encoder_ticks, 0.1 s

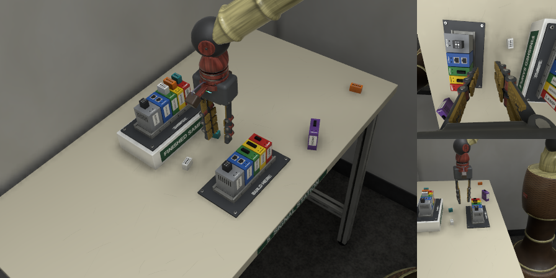R joints -17 35 22 71 0 52 111, 700 200 1002, 0 0 -100, 100 -7 0, 36. Torso joints 305. Camera 245 895 1842, 40 -57 -72, -86 -50 -8
1860,2450,2294,2855,2047,2634,3306,36,305

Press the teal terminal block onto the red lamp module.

1901,2502,2286,2809,2043,2633,3217,36,305
